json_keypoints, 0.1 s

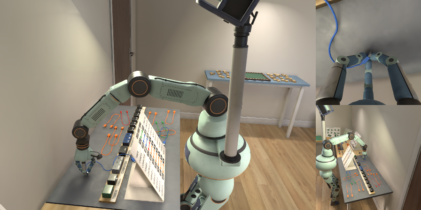R 608 143 24, 0 0 -100, 69 72 0, 9, tips 0 -15 147, 10 6 146, -9 5 145. Base. Camera 191 1072 843, 6 -91 -41, -100 -8 4
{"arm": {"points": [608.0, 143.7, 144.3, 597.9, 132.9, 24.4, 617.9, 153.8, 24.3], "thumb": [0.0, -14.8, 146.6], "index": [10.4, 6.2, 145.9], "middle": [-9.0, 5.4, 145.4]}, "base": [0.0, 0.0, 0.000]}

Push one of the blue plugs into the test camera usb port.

{"arm": {"points": [618.5, 117.0, 147.3, 610.0, 111.0, 27.4, 626.5, 122.3, 27.3], "thumb": [0.0, -9.8, 144.5], "index": [7.4, 1.2, 143.8], "middle": [-9.9, 3.4, 145.3]}, "base": [-0.1, 0.0, 0.000]}
